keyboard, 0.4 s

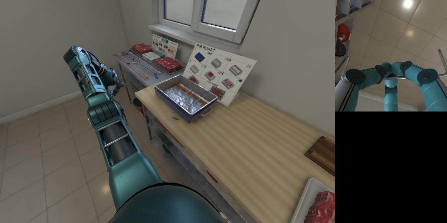R -305 422 522, -13 98 14, -84 -3 -54, 0, tips 0 -7 153, 7 4 153, -6 3 154. Base. Head 0 47. Camera 569, 0 73 68, 100 0 0

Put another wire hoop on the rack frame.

> d1 w1 B 34 -4 -13.6
